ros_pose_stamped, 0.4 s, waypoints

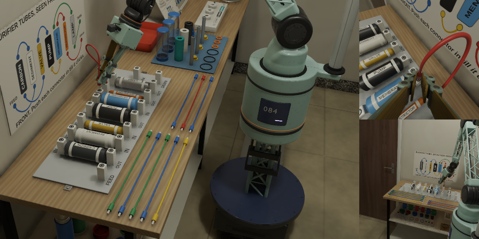R 326 -691 124, 40 -35 -85, -66 -75 0, 13. Base. Camera 1765 -29 1075, -79 -18 -59, -26 96 5
pose: {position: {x: 0.3256, y: -0.6912, z: 0.1235}, orientation: {x: 0.899, y: -0.341, z: 0.257, w: 0.097}}
gripper: {position: 0.0133}
base: {forward: 0.0000, left: 0.0000, turn_left: 0.000}

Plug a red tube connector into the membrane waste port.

pose: {position: {x: 0.3254, y: -0.6907, z: 0.1122}, orientation: {x: 0.900, y: -0.340, z: 0.253, w: 0.100}}
gripper: {position: 0.0000}
